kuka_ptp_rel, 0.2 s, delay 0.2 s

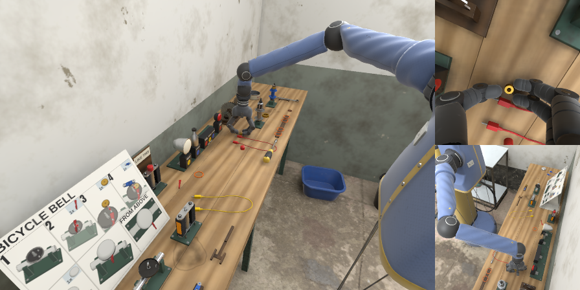R joints 97 54 -123 80 -63 8 -87, 804 -575 9, 0 0 -100, -91 -41 -1, 19, tips 0 -22 159, 15 20 160, -15 20 160. Torso joints 779. Base. Camera 333 610 736, 39 -75 -54, -88 -47 2

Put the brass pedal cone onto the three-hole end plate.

PTP_REL {A1 -0.37, A2 -0.06, A3 0.00, A4 -0.21, A5 0.32, A6 -0.06, A7 -0.09}
GRIP(19.0)
